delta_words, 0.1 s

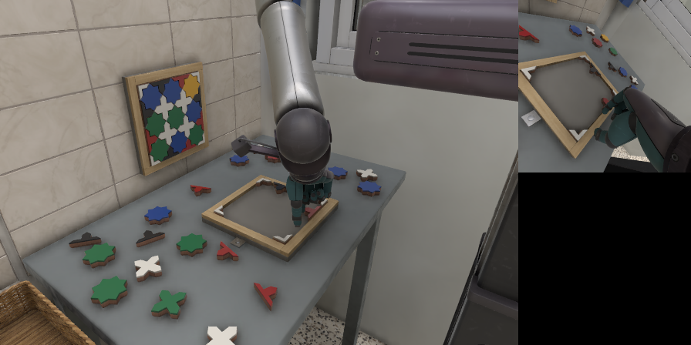R 77 383 556, 0 100 0, 28 0 96, 19, tips 15 23 124, 15 71 125, 7 43 74, -10 40 66, -21 39 60. Base. Camera 449, 0 47 89, 100 1 0

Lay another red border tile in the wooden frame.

R left 18 near 45 ccw 13 close 1t500500500i500500500m499500500r500500500l500500500
